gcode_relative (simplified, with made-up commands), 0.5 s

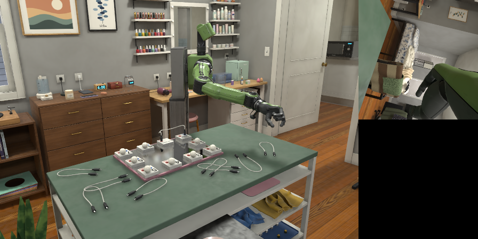R 457 -787 1000, -1 -93 -35, 99 -6 13, 11, tips 15 28 124, 15 66 125, 6 43 74, -10 40 66. Base. Camera 209 -2081 1415, -15 94 -29, 99 15 -2

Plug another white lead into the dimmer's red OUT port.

G91 G1 X-13.3 Y7.7 Z-33.2 A2.9 B1.1 C-1.0 S11.4
M100 (base) 0.0 0.0 -0.1
